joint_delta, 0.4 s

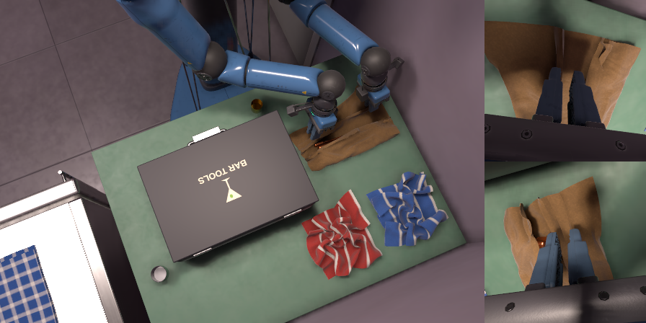R joints -56 17 81 -17 -97 -36, 395 132 49, 24 -15 -96, -97 -2 -24, 13. L joints 19 -15 117 -3 -87 -105, 379 330 49, 23 13 -96, 97 6 24, 13. Torso joints 707. Base. Camera 674 -210 1339, -21 8 -97, 37 93 0

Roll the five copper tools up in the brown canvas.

R515514471555469484519 L495491499468424604521 B500500500
